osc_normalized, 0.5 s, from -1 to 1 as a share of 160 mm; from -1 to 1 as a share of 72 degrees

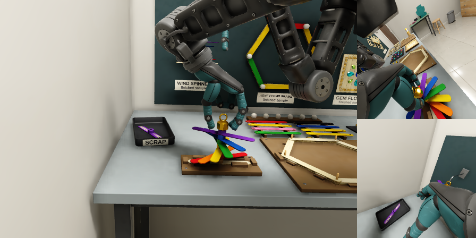R 466 -158 268, 29 26 -92, 67 -74 0, 96, tips 15 -12 123, 21 106 124, 4 106 125, -13 107 122. L 453 75 111, 0 1 -100, 99 11 0, 35, tips 15 -22 124, 24 -72 125, 6 -72 125, -10 -40 66. Camera 571 639 300, -3 -95 -31, -100 2 3

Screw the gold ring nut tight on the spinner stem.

[0.000, 0.000, 0.000, 0.000, 0.000, 0.000, -1.00, 0.000, 0.000, 0.000, 0.000, 0.000, 0.000, 0.000, 0.000, 0.000, 0.000, 0.000, 0.000, -0.008, 0.000, 0.004, 0.001, 0.001, 0.772, 0.27, 0.000, 0.000, 0.000, 0.000, 0.000, 0.000, 0.000, 0.000, 0.000, 0.000, 0.000, 0.000]
